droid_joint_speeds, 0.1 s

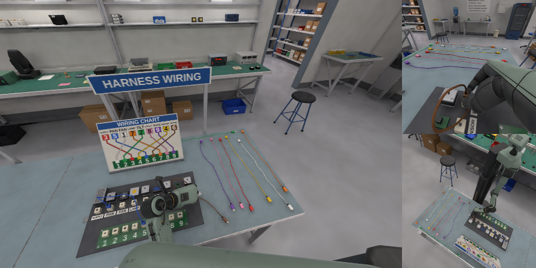R joints 61 -6 125 -47 -95 103, 135 -444 854, 9 -55 -83, -98 -22 4, 1, tips 18 42 148, 22 70 150, 8 54 76, -13 52 67. Torso joints 593. Base. Head -85 42. Camera 37 -84 1580, 7 -74 -67, -100 -9 0

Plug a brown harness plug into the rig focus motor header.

[-0.02, 0.02, 0.02, -0.01, -0.04, -0.02, 1.00, -0.005, -0.048, 0.020, -0.008, 0.047, 0.024, 0.000, 0.000, 0.000, 0.000, 0.000, 0.000, 0.000, 0.000, 0.000, 0.00, 0.00, 0.00]
